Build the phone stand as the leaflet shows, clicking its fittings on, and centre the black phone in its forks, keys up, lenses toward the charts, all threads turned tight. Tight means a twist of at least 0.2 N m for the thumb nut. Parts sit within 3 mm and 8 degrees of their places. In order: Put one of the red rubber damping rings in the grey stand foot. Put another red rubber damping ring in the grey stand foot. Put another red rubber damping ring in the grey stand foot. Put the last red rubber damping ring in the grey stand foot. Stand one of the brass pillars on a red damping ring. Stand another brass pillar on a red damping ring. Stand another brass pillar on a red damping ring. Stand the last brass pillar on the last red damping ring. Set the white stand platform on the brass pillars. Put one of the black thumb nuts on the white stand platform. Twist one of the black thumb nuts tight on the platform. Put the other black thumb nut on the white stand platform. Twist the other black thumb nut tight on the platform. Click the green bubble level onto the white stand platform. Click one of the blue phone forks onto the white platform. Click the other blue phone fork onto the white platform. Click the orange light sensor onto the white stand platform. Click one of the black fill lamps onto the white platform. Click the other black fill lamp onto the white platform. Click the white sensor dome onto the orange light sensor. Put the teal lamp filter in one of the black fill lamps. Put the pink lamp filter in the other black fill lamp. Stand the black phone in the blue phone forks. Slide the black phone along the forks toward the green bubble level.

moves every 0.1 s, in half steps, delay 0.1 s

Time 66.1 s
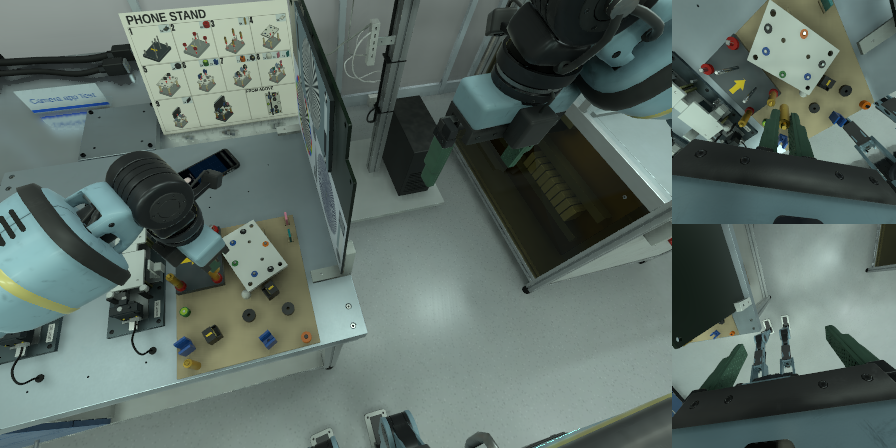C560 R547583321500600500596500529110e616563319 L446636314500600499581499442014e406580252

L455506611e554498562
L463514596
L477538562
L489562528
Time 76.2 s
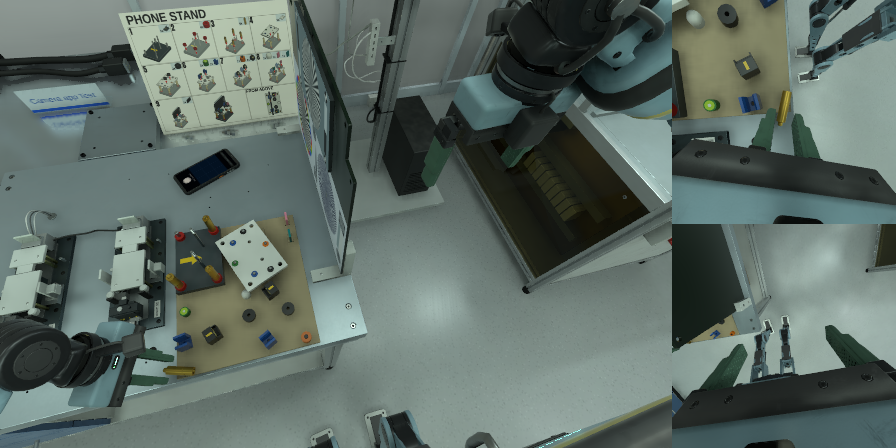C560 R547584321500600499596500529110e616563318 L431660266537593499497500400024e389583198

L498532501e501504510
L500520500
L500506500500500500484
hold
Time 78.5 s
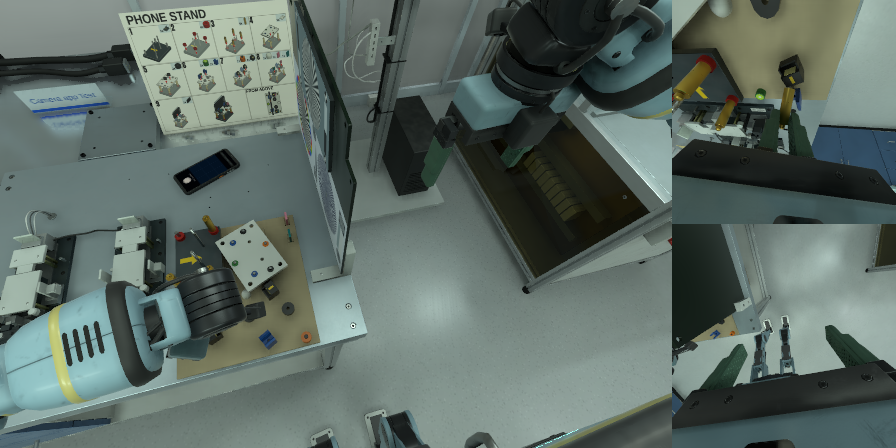C560 R547583322500600500596500529110e616563318 L439650285439579502496500400014e405586250

L519490534501500560500e615440631
L519486534501500560500e638432623
L517488533502500555500e644448599
L512502524501500537500e602484558
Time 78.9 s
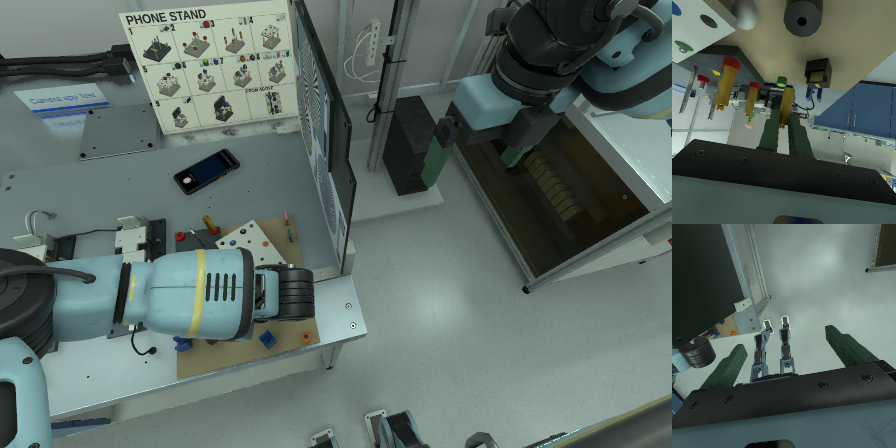C560 R548584322500600499596500529110e616563319 L442648292411545503496500400014e433574275

L507518513501500518500e556508525
L501536502e532520512
L500538500e520520507
L502528499
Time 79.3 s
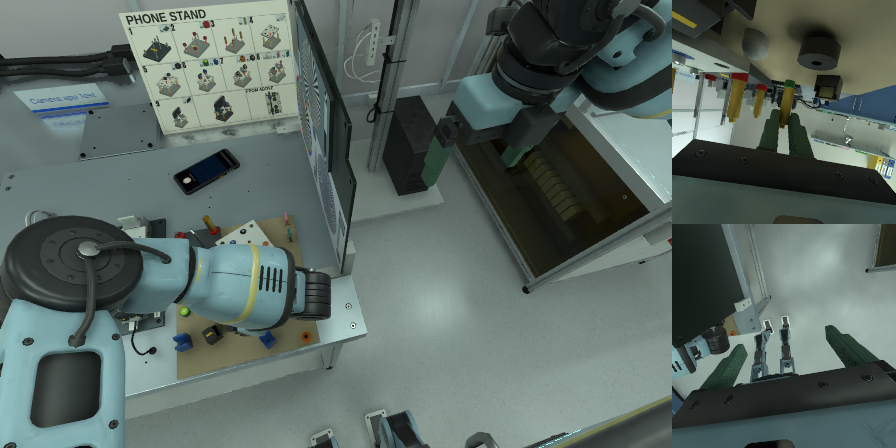C560 R547584321500600499596500529110e616563319 L443654294407538503496500400014e442577279

L502514499
L500510500
L500514500
L500510500
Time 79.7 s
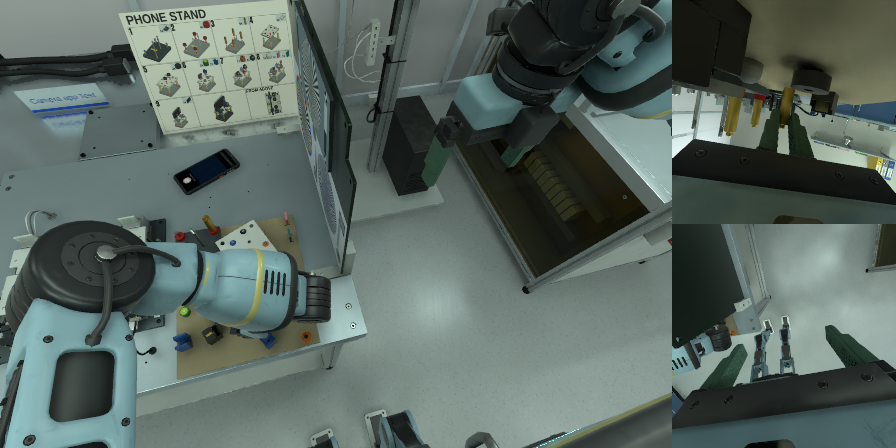C560 R547584321500600500596500529110e616563319 L443657294408538503496500400014e442580279

L500506500
hold
hold
L500500500500500500500
hold
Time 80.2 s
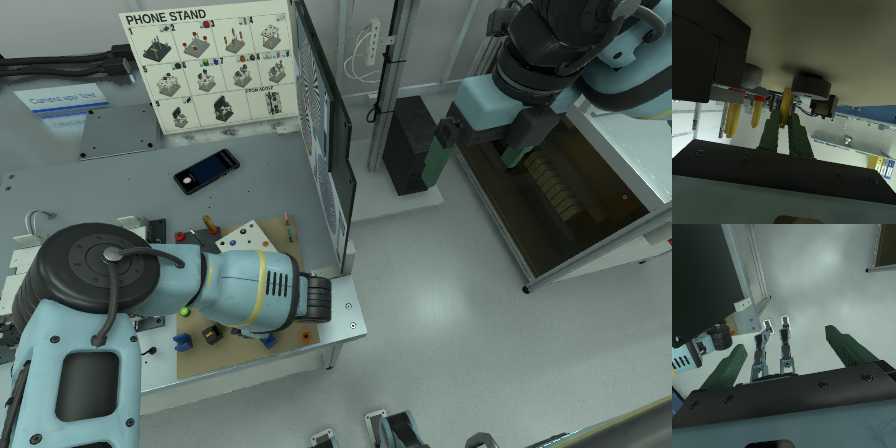C560 R548584321500600499596500529110e616563319 L444657294407537503496500400014e443580279

hold
hold
L498500501500500500514
L498500501500500500510
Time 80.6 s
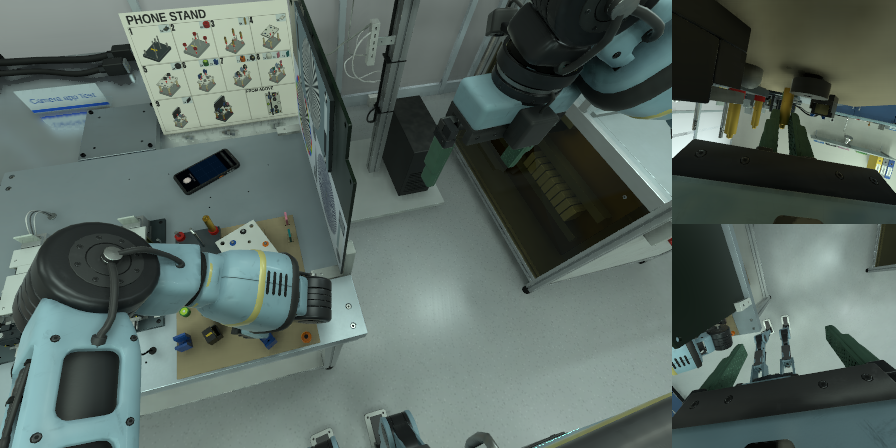C560 R547584321500600499596500529110e616563319 L444657294407537503496500400015e443580279

hold
hold
L502500499
L504498499
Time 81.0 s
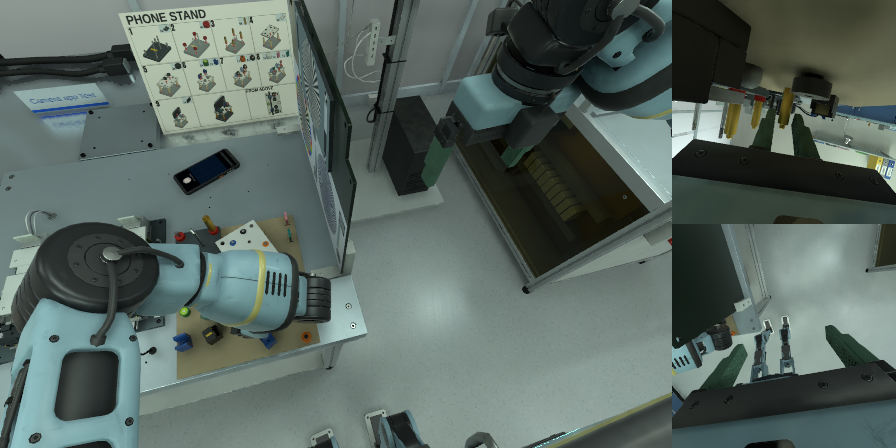C560 R547584321500600499596500529110e616563319 L443657294407537503496500400024e443580279

L508492498499500498500
L512480499
L516470500e512470505
L515474500e519468508
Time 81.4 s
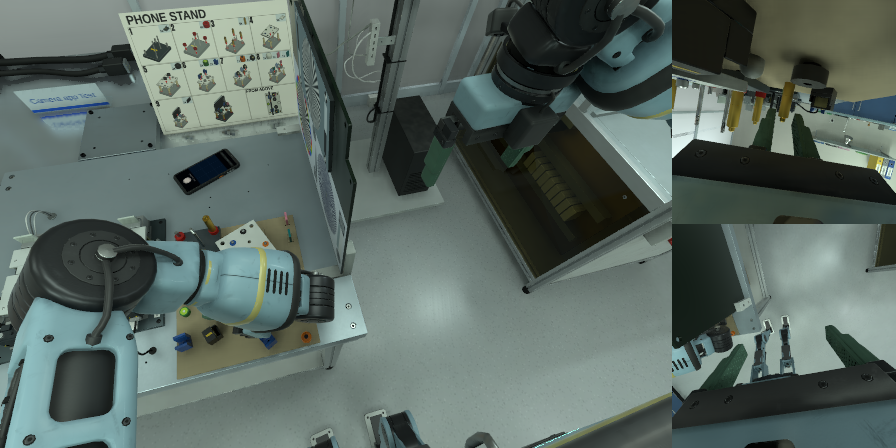C560 R547584321500600499596500529110e616563319 L446653294408538503496500400024e444577280

L508482500e516474506
L504476499
L500462500499500498500e484474496
L498470501501500489500e468478490
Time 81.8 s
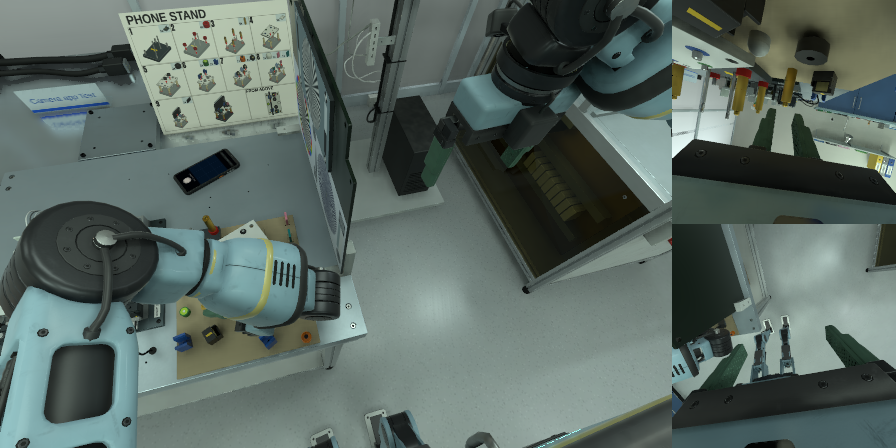C560 R548584322500600499596501529110e616563319 L447647294408538504496500400024e444571280

L496490499503498479500
L492506500503494458500
L490512501502494437500
L490514501503494425500
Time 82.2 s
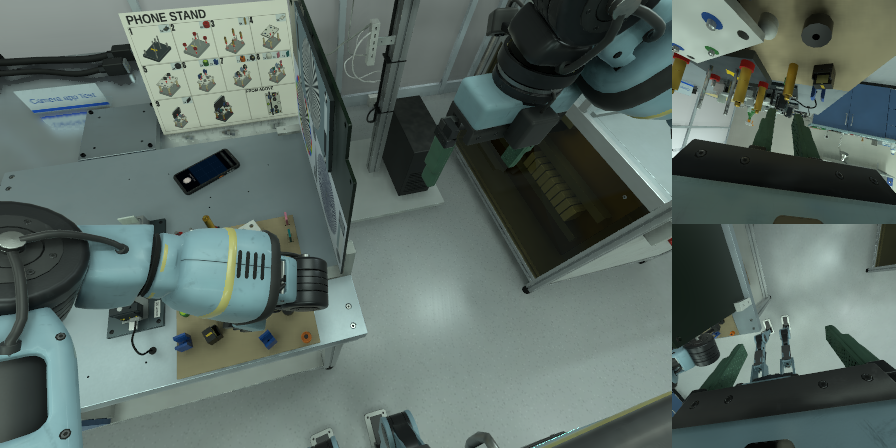C560 R548584322500600499596501529110e616563319 L446647294423564502499502400024e429565273

L492514500502492421500
L494510500502492421500e387494391
L496508501502494421500e400504386
L498504501500496430500
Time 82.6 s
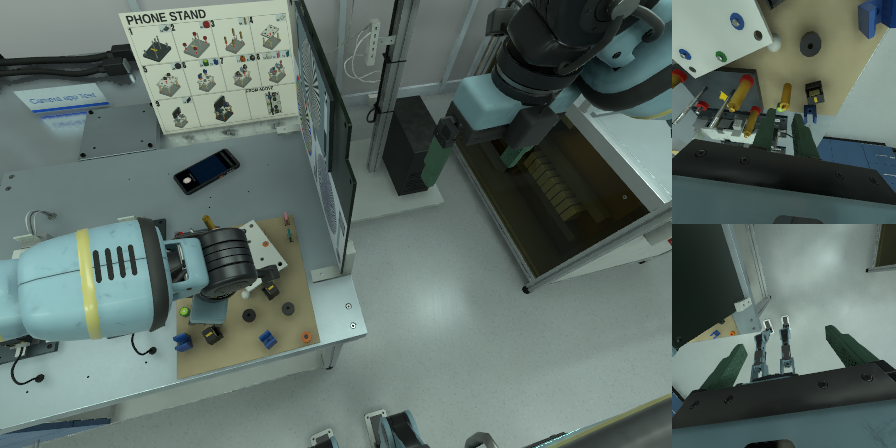C560 R547583321500600500596501529110e616563318 L444649294471596500506502400024e405563251

L498506501499498442500
L499504502501498463500
L500508500
L502508499501500496500
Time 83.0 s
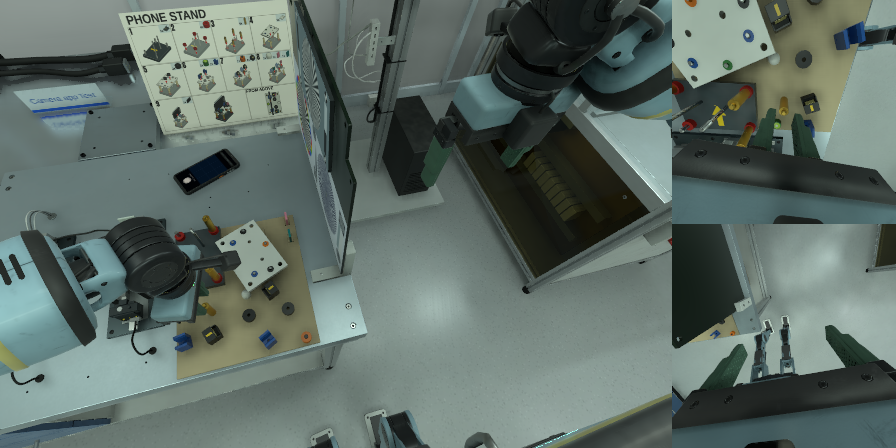C560 R547584321500600499596500529110e616563319 L444650294499600500508500400024e397567239

hold
hold
hold
L498508501498500501500
L496516499
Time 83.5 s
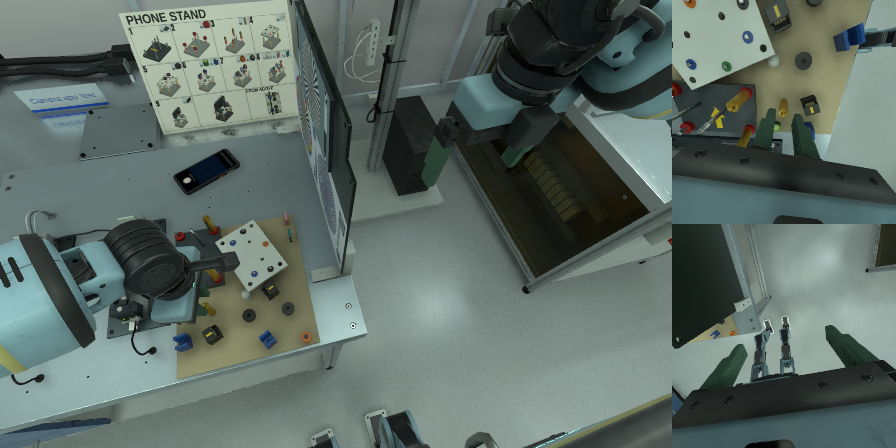C560 R547584321500600499596500529110e616563319 L444651294500600500508500400024e397568239

L496532499
L496542499
L498536501
L498522501500500500485
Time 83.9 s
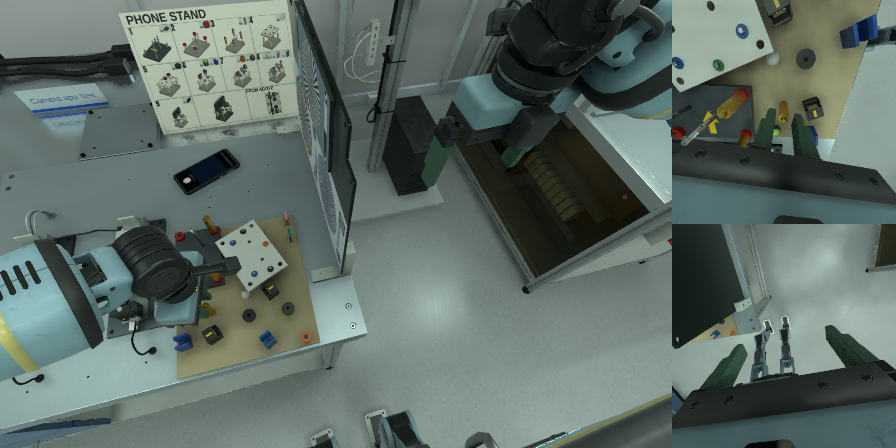C560 R547584321500600499596500529110e616563319 L443658293500600499508499400024e398571240

hold
hold
hold
L500498500
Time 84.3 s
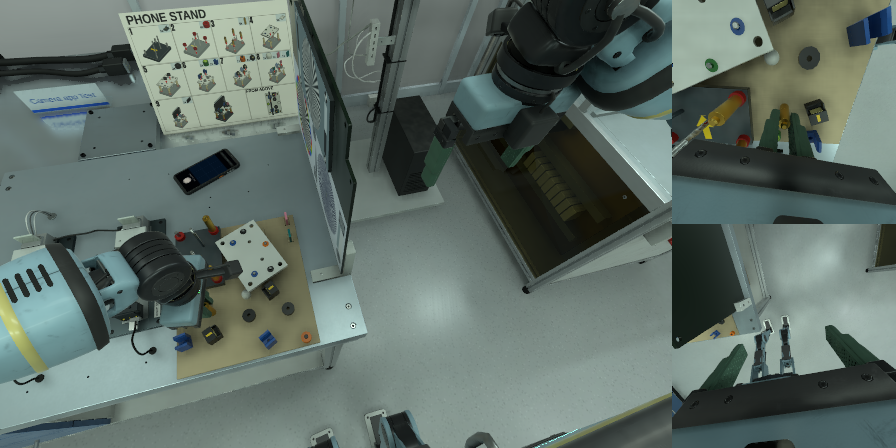C560 R547584321500600499596500529110e616563319 L443659294500600499508499400014e398572241

L500484500500500500494e500486500
L500464500
L499426502
L494398510
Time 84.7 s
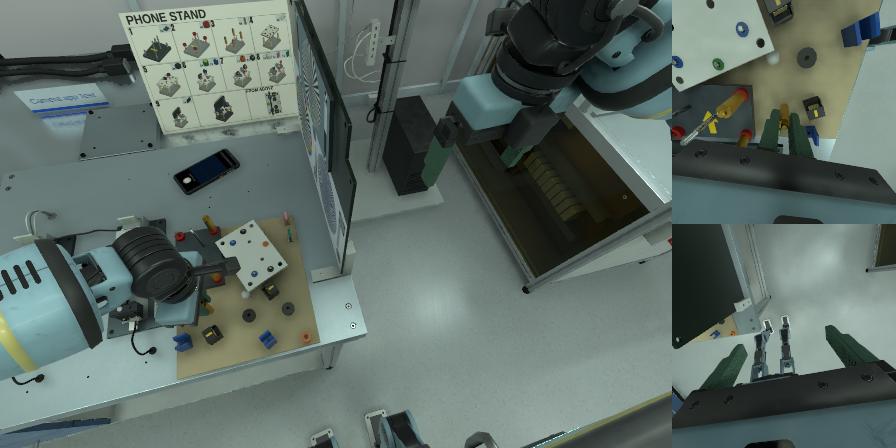C560 R547584322500600499596500529110e616563319 L443651294500600499508499400014e397568239

L477404539
L458432569e513470519
L444466595e523484540
L438488609e530500552
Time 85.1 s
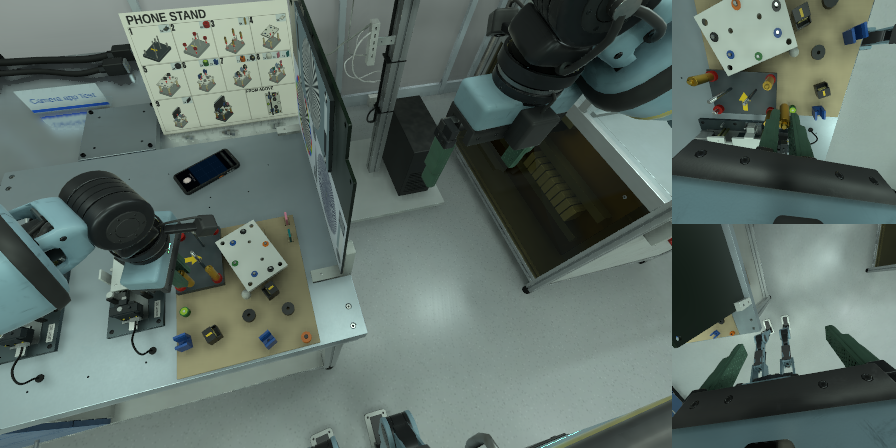C560 R547584321500600500596500529110e616563319 L435636307500600499508499400014e399561242

L434500612e539510560
L435502608504500501500
L447516588
L461534564
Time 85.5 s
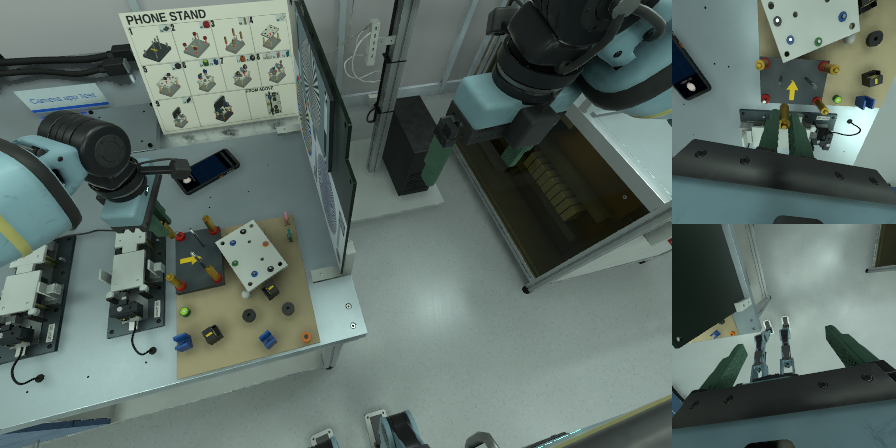C560 R547584322500600500596500529110e616563318 L422637329501600499508499400014e408565255

L478550535
L493556512
L500540500
L499516498
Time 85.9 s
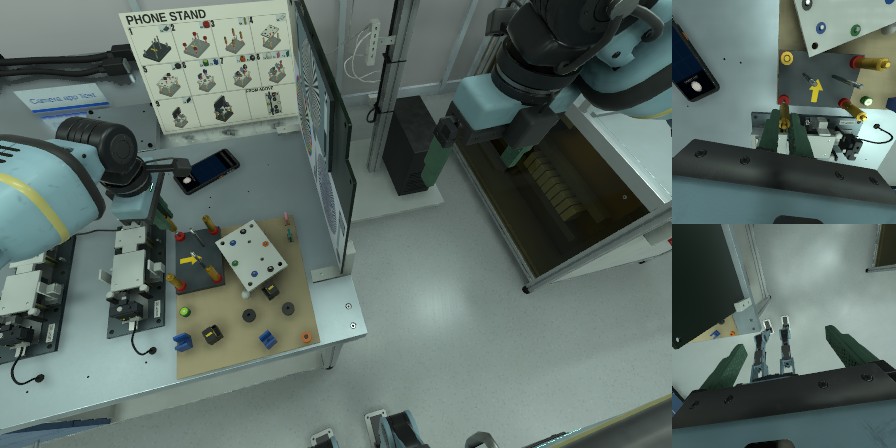C560 R547584322500600499596500529110e616563318 L419647333500600500508500400014e412572259

hold
L500502500
hold
hold
L500502500498500501500
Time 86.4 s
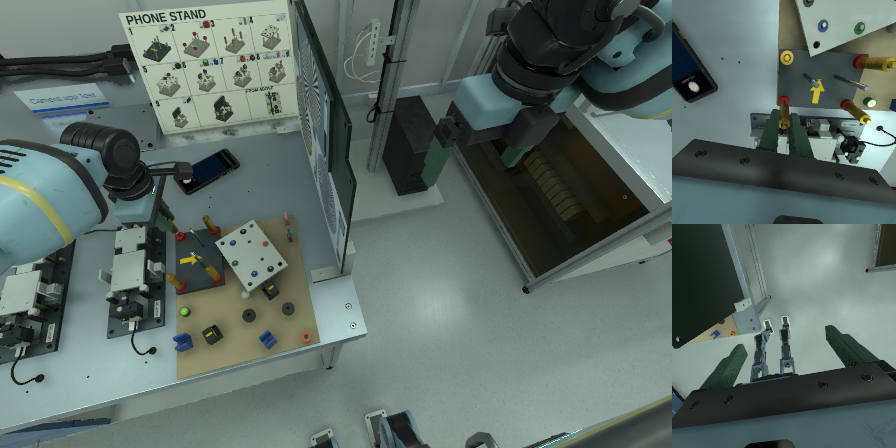C560 R547584322500600499596500529110e616563318 L419647333500600500508500400014e411572259

L501506502
L501514502
L500520500e504504507
L500522500
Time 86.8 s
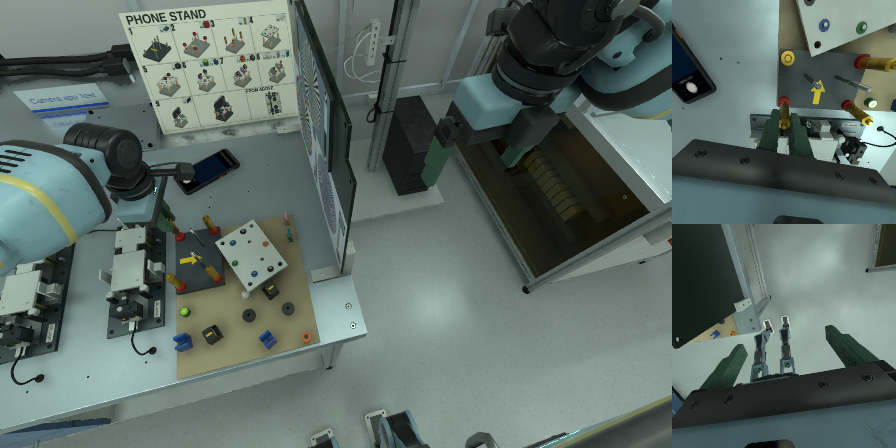C560 R547584322500600499596500529110e616563319 L419649334500600499508499400014e413573260

L500520500501500502500
L500514500
L500508500500500500500
L500504500
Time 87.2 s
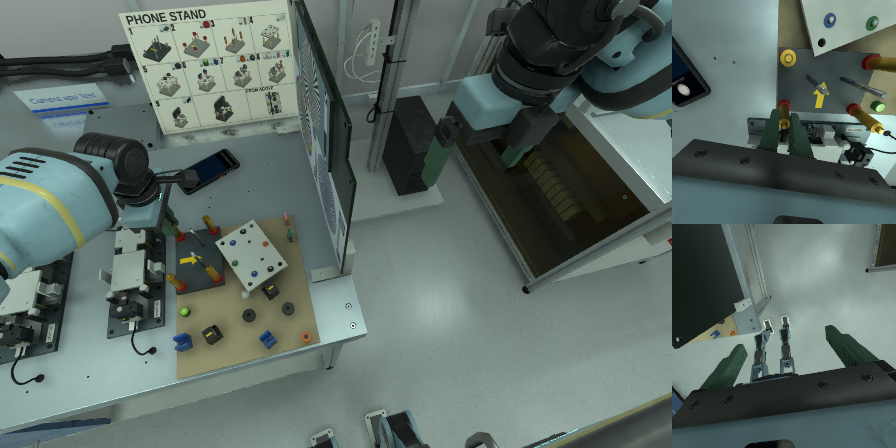C560 R547584322500600499596500529110e616563319 L419653334499600499508499400014e413574261

R500500500
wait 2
L500502500500500500514
L500502500500500500507
hold
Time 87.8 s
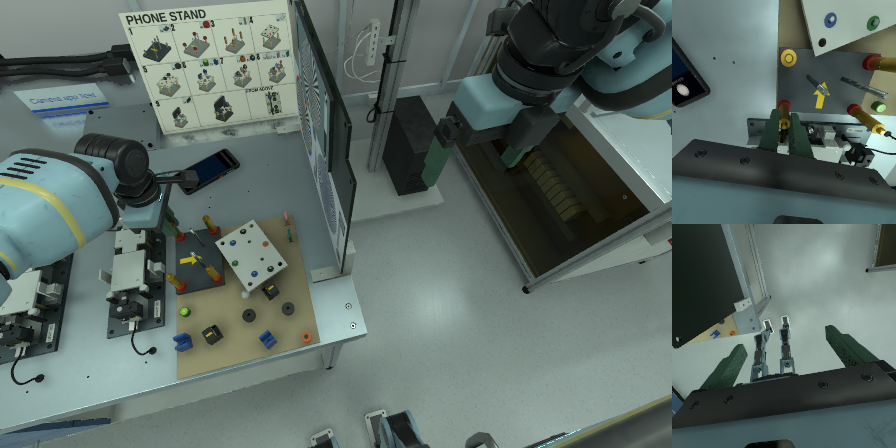C560 R548584321500600499596500529110e616563319 L419653334499600499508499400025e413575261

hold
L500500500
hold
L500492500
L500474500
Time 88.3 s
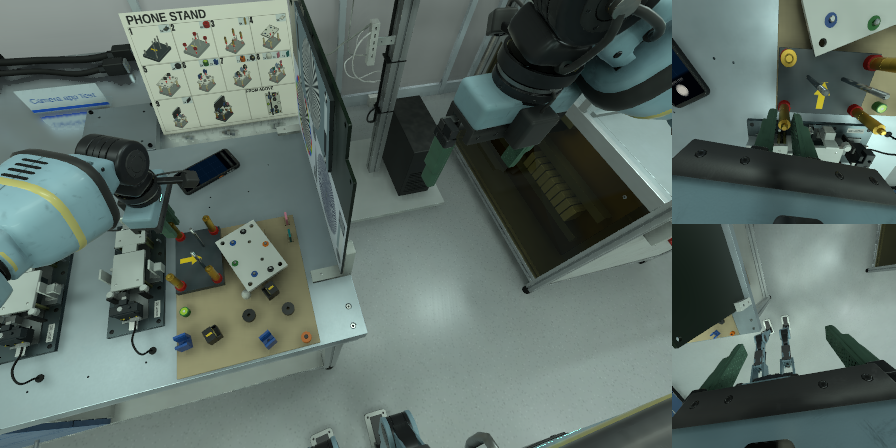C560 R548584321500600499596500529110e616563319 L419653334499600499508499400021e413574261

L506452498500504500540
L517432495500512500540
L546440488500532500540
L585466478500558500540e497470495
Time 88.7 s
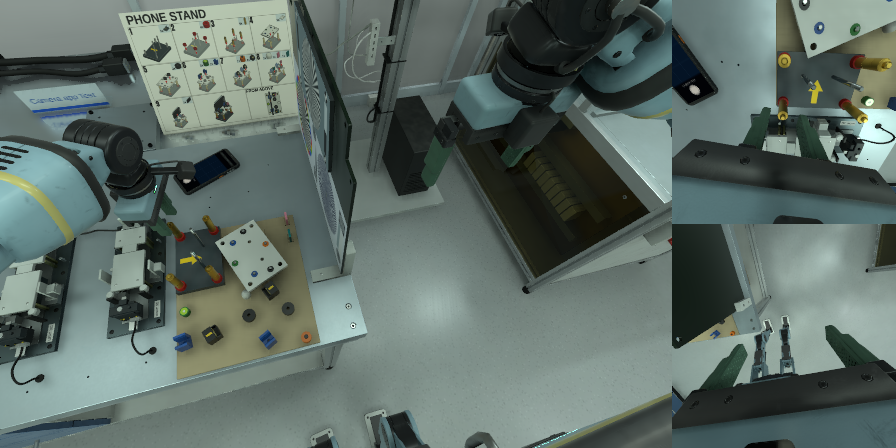C560 R547584321500600499596500529110e616563319 L422642333499600500501500400052e411568259

L612492471498578501540e505480505
L624498469498586499534e514488513
L618508471499582498500e519498518
L607518474501574498500e522504521
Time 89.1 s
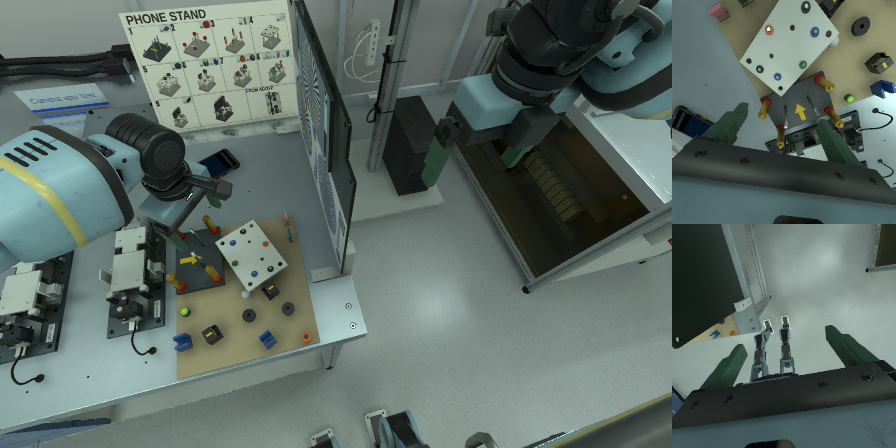C560 R548584322500600499596500529110e616563319 L446640327499600499446499416108e413565261

L579544479499556498500
L543572489500528500500
L514572496500508500500
L502552499
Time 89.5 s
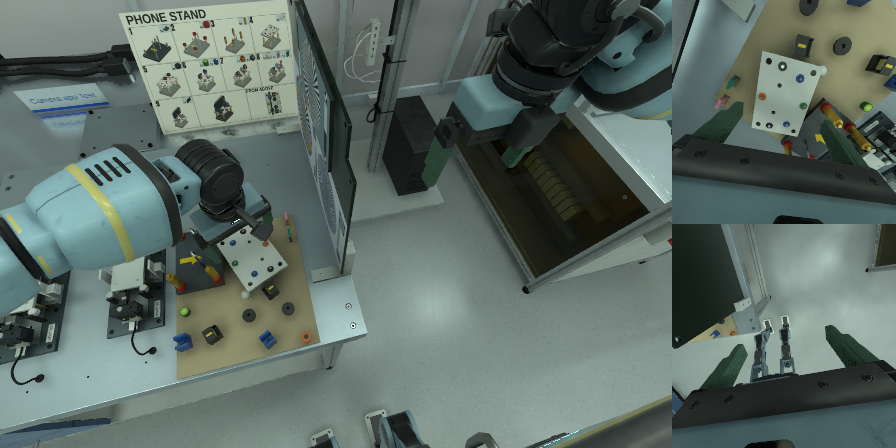C560 R548584322500600499596500529110e616563319 L460651323499600500422499438108e417572265

L498526501
L500510500500500500500
hold
hold
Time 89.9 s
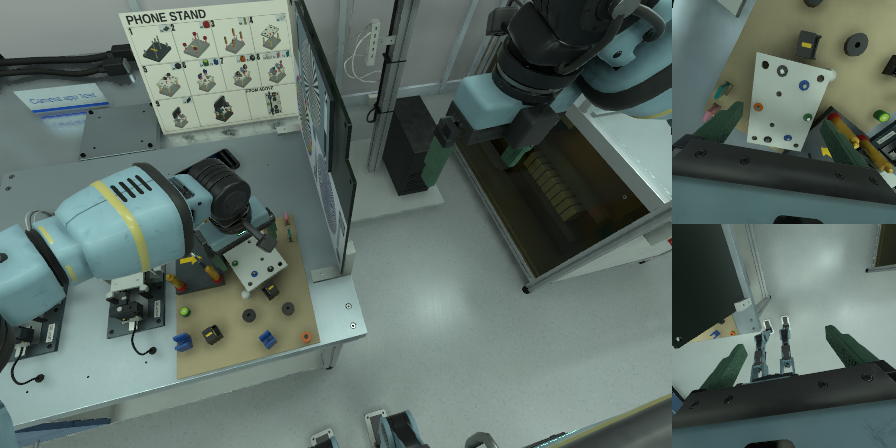C560 R548583321500600500596500529110e616563319 L460656323500600500421499438108e418574265

hold
L498504501
L498510501
L500520500
L501528502499500498500
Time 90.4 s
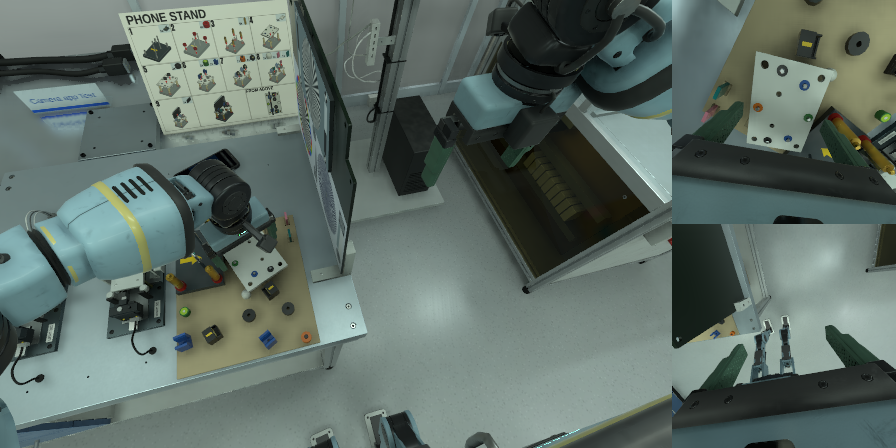C560 R547584321500600499596500529110e616563319 L460658323500600500421499438108e418575265

L501524502
L500514500500498500479
L500506500
L500504500500500500500
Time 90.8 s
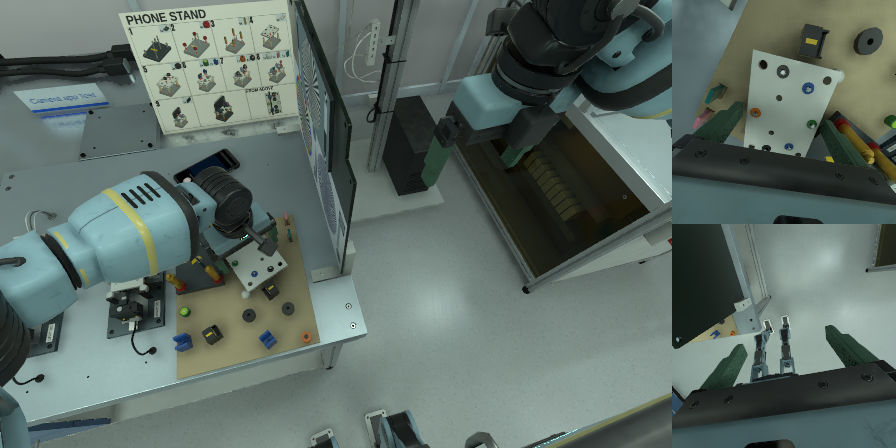C560 R547584322500600499596500529110e616563319 L460662324500600499422500438096e419577266

L500502500
L500500500e501492502
L500486500
L500464500
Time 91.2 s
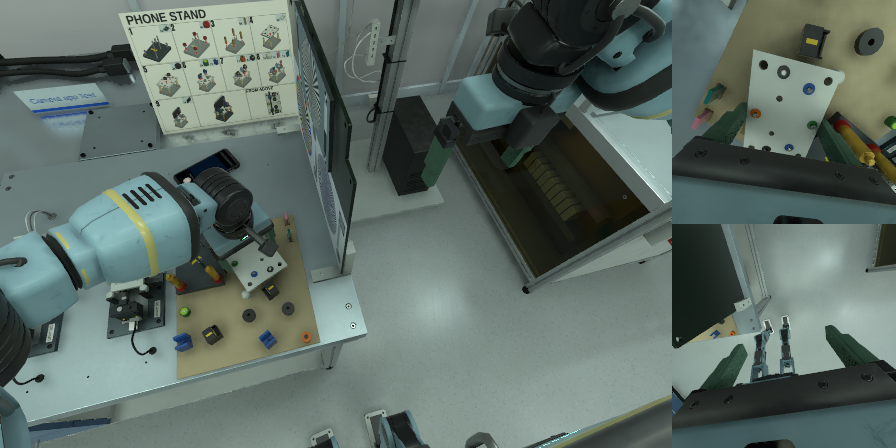C560 R547584322500600499596500529110e616563319 L460662324500600499422500438096e419576266

L494424502500502500500
L485402498500508500500
L449414495500522500500e469454469
L413448492500536500500e460470459
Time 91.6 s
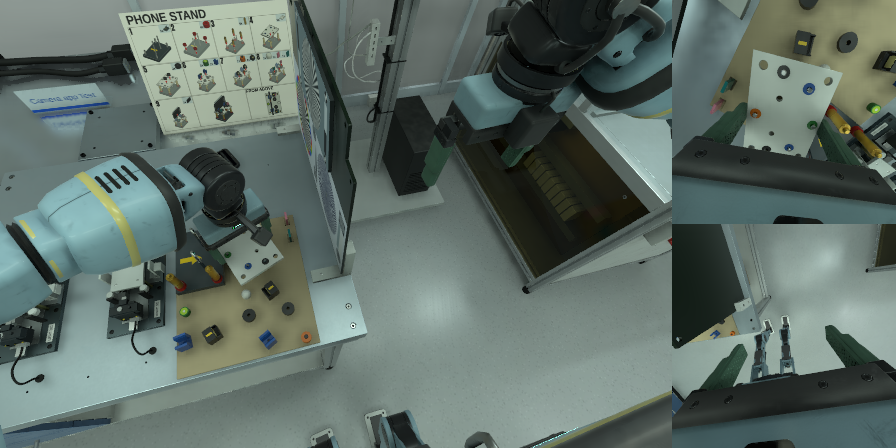C560 R548583321500600500596501529110e616563319 L457645324500600500419500442096e414567262

L389476494500546500500e457490453
L391494494500546500500e462502456
L420498494501534502500
L458498497501518502500
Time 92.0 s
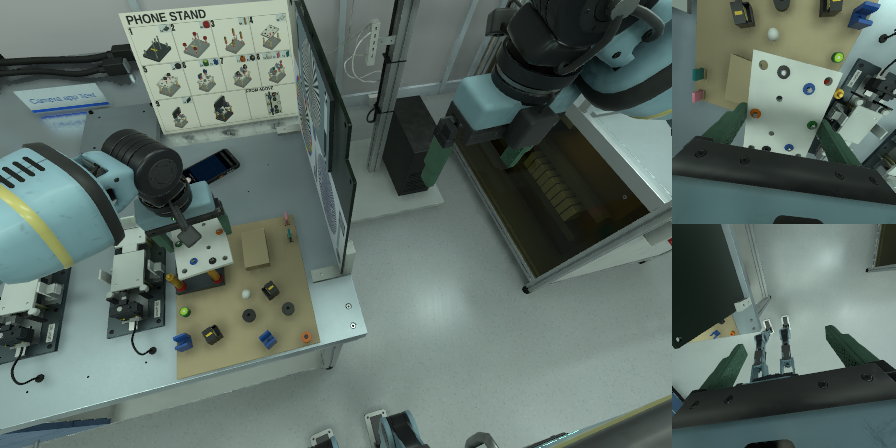C560 R547584322500600499596500529110e616563318 L435641322500600499405500470096e406566253

L485500500501508502500
L496500501
hold
hold
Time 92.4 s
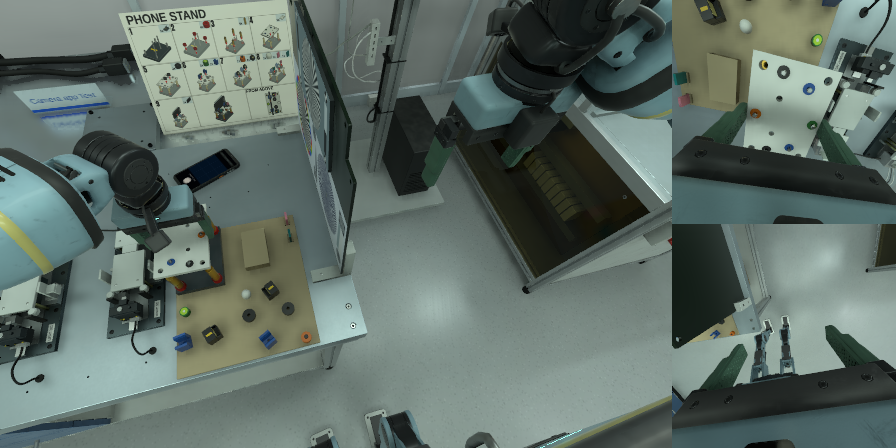C560 R547584322500600499596500529110e616563318 L431641322499600500403499475096e405567252

L502502501
L503506503498500501500
L503514503
L501522502
L498526501
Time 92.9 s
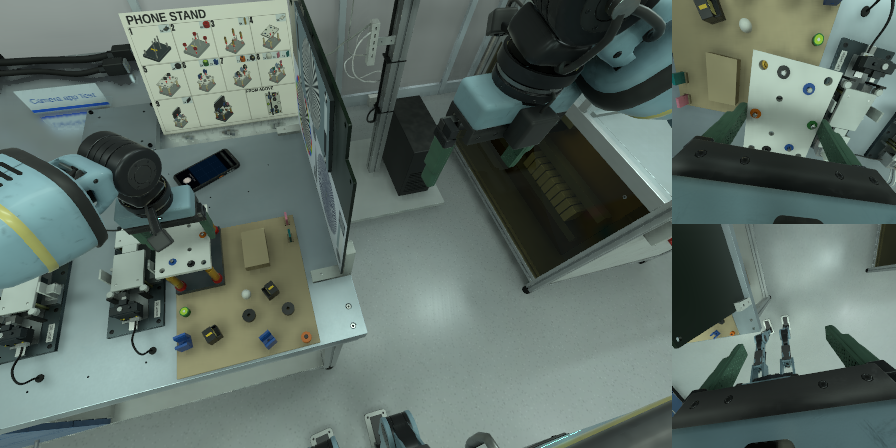C560 R548584322500600499596500529110e616563318 L432643322499600499403499475096e406568253

L499526498
L500516500
L500510500
hold
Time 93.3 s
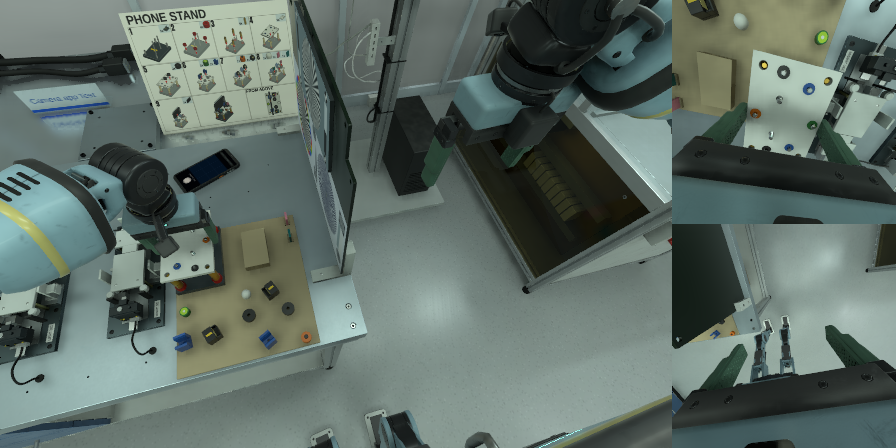C560 R547584322500600499596500529110e616563318 L432648322499600499403499475096e407570254

hold
hold
L500500500500500500514
L500500500500500500510
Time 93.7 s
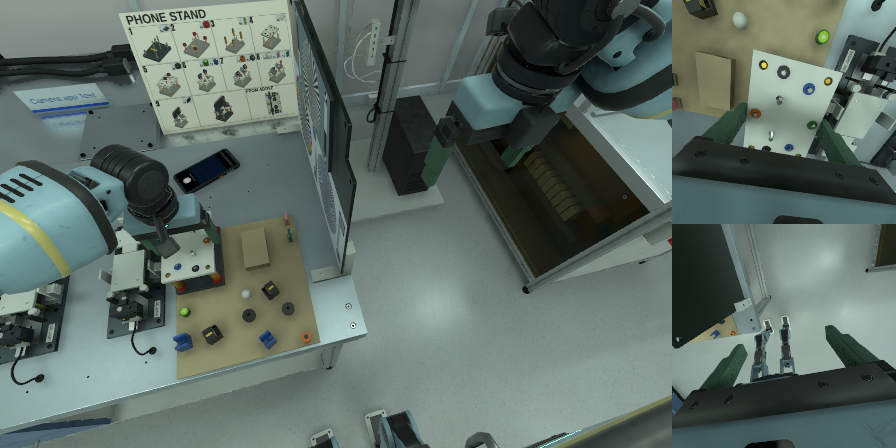C560 R547584321500600499596500529110e616563318 L432648322499600499403499475105e407570254

hold
hold
L500492500
L500474500
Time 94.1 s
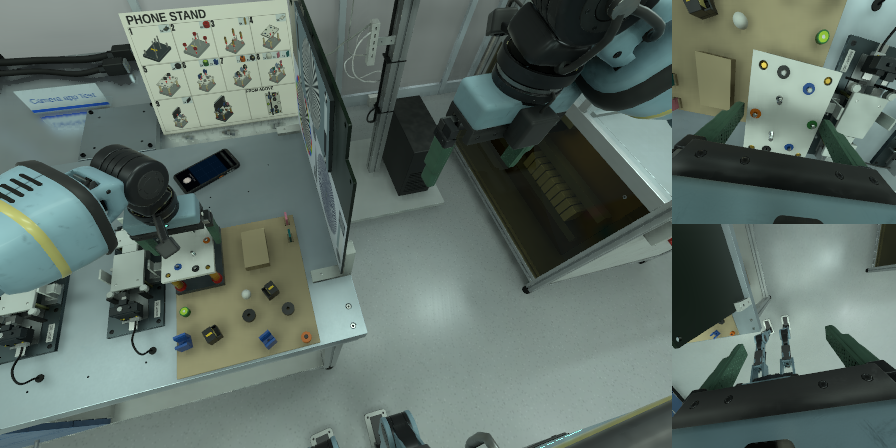C560 R547584322500600499596500529110e616563318 L432648322499600499403499475106e407570254

L509458496500492500460
L526452487500480500460e497468495
L549462473500462500460
L574482460500440500460
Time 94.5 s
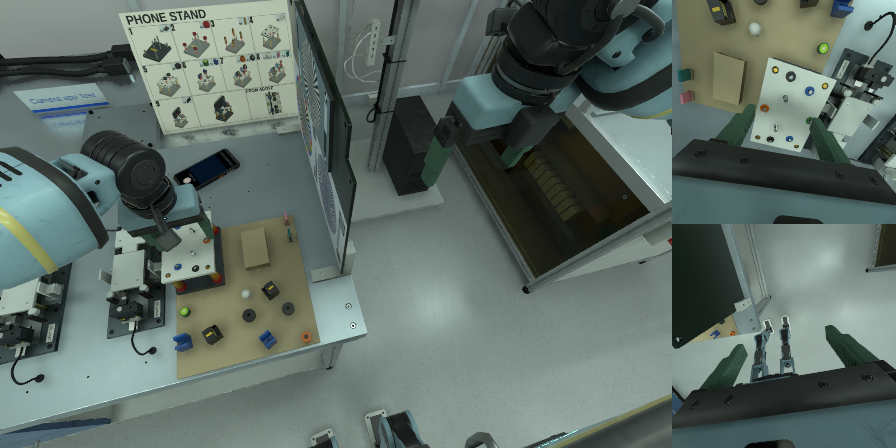C560 R547584322500600499596500529110e616563319 L437639319499600499408499461063e406565252

L589496452500428500471
L594500450500424500500e511486512
L594500450500422500500e517486518
L594500448500424500500e520488522
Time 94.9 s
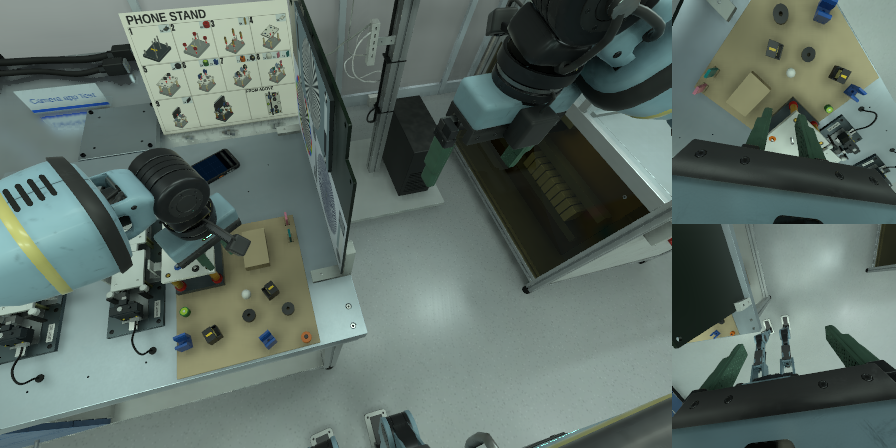C560 R547583321500600500596500529110e616563318 L457638309499600500442499418034e408562254

L592504449499424498500e524494527
L589510452499426498500e529498532
L585534455499430498500
L571560463500442500500
